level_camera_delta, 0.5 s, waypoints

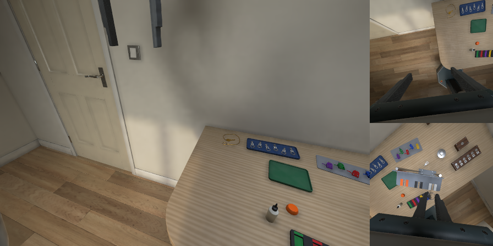R 661 153 183, 1 100 0, 43 0 -90, 24. L -133 24 469, 0 100 0, 93 0 -37, 128. Base. Camera 563, 0 50 87, 100 0 0

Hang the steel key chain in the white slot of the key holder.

R513505505500500501490 L500500500500500500500 B500500500
